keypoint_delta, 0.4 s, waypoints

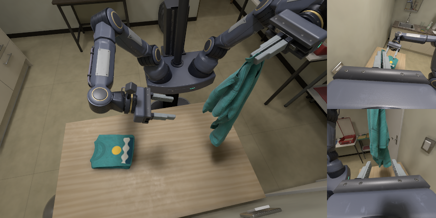R 30 461 290, 96 28 6, 6 1 -100, 60. L 225 254 304, -84 34 -43, -45 1 89, 3. Base. Camera 969, 1 85 53, 100 -1 0

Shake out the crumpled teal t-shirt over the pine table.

R498486496498494509505493509 L507501488488499534485499523
